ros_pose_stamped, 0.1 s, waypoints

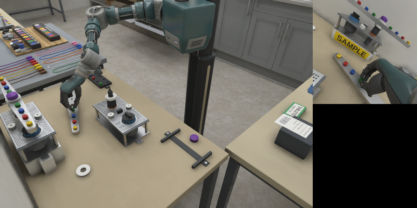R 627 52 841, 15 11 -98, 96 21 17, 5, tips 15 38 124, 24 59 125, 7 57 125, -10 41 60, -22 41 54. Base. Camera 666 937 1458, -36 -71 -60, -89 46 -1
pose: {position: {x: 0.6269, y: 0.0522, z: 0.8413}, orientation: {x: 0.622, y: 0.777, z: 0.090, w: 0.024}}
gripper: {position: 0.0046}
thumb: {thumb_x: 0.0153, thumb_y: 0.0383, thumb_z: 0.1239}
index: {index_x: 0.0237, index_y: 0.0591, index_z: 0.1249}
middle: {middle_x: 0.0066, middle_y: 0.0568, middle_z: 0.1252}
ring: {ring_x: -0.0097, ring_y: 0.0411, ring_z: 0.0596}
little: {little_x: -0.0216, little_y: 0.0408, little_z: 0.0539}
base: {forward: 0.0000, left: 0.0000, turn_left: 0.000}

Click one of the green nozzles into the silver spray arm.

pose: {position: {x: 0.6252, y: 0.0532, z: 0.8354}, orientation: {x: 0.622, y: 0.778, z: 0.089, w: 0.023}}
gripper: {position: 0.0000}
thumb: {thumb_x: 0.0150, thumb_y: 0.0425, thumb_z: 0.1226}
index: {index_x: 0.0230, index_y: 0.0578, index_z: 0.1247}
middle: {middle_x: 0.0065, middle_y: 0.0543, middle_z: 0.1242}
ring: {ring_x: -0.0097, ring_y: 0.0411, ring_z: 0.0595}
little: {little_x: -0.0211, little_y: 0.0400, little_z: 0.0547}
base: {forward: -0.0001, left: -0.0001, turn_left: 0.000}
